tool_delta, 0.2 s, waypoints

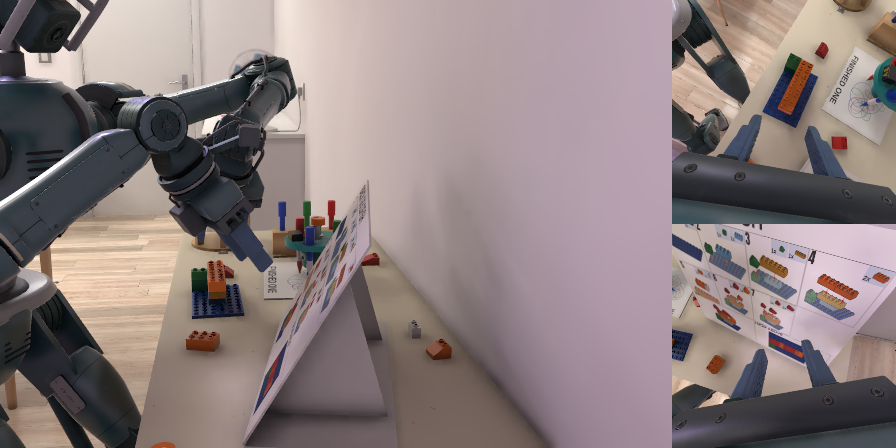R -104 247 827, 47 82 33, 57 0 -82, 45. L -198 300 1141, -23 84 49, 90 -1 43, 57. Base. Camera 473, 0 24 97, 100 -2 0

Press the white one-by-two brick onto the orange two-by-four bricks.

R500500501501500498500 L508549505529507457475 B500499500
